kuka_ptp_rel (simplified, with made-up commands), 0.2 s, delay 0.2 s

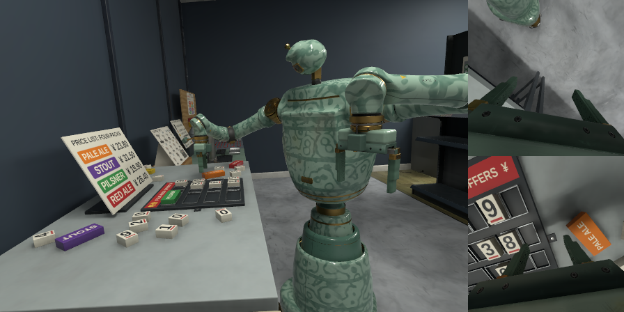R joints 42 62 -24 113 125 -140 -53, 433 -384 922, 1 -1 -100, -64 -77 0, 68. L joints 116 80 -98 119 135 -117 78, 401 387 1002, 0 -1 -100, 0 100 -1, 110. Torso joints 284. Base. Camera 968 714 1188, -54 -83 -18, -83 55 -7

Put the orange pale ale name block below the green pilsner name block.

R: PTP_REL {A1 -17.81, A2 1.03, A3 16.87, A4 3.05, A5 -1.63, A6 2.47, A7 -15.62}
L: PTP_REL {A1 0.19, A2 -0.03, A3 0.06, A4 -0.04, A5 0.25, A6 -0.24, A7 0.13}
SET_torso({t1 -1.2})
